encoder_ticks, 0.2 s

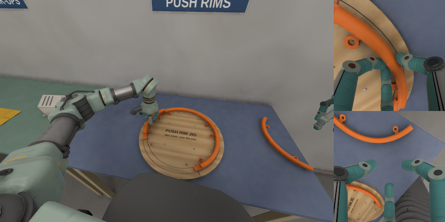R joints 119 56 -115 79 -112 113 -19, 521 -438 236, 0 0 -100, -100 -3 0, 46, tips 0 -32 147, 27 16 147, -27 16 147. L joints 73 37 -76 89 -146 117 92, 546 233 41, 1 6 -100, 14 99 6, 12, tips 0 19 145, 6 -10 141, -5 -10 141. Torso joints 310. Base. Camera 106 20 570, 70 19 -69, 25 -97 0
3402,2684,742,2946,773,3337,1833,46,0,-32,147,27,16,147,-27,16,147,2879,2469,1184,3059,389,3384,3099,12,0,19,145,6,-10,141,-5,-10,141,310,0,0,2048

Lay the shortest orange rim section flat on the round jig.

3402,2684,742,2946,773,3337,1833,47,0,-31,146,27,16,147,-27,16,147,2869,2468,1185,3056,386,3374,3101,13,0,-8,129,-14,8,123,16,9,122,310,0,0,2048
